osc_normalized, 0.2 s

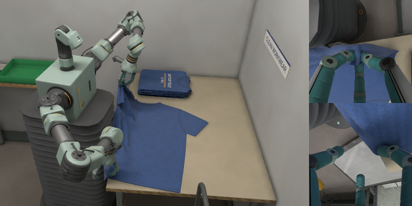R 264 -240 828, -24 -4 -97, 61 -78 -12, 67, tips 0 -41 146, 36 21 146, -36 21 146. L 224 232 1036, -30 -5 -95, -47 88 11, 4, tips 0 6 147, 10 -8 147, -8 -7 147. Base. Camera 680 -1142 1936, -16 80 -58, 97 22 4

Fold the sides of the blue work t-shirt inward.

[-0.003, -0.003, 0.010, 0.002, 0.007, 0.000, 0.05, 0.000, 0.000, 0.000, 0.000, 0.000, 0.000, 0.000, 0.000, 0.000, 0.000, 0.000, 0.000, 0.000, 0.000, 0.000, 0.53, 0.000, 0.000, 0.000, 0.000, 0.000, 0.000, 0.000, 0.000, 0.000, 0.000, 0.000, 0.000]
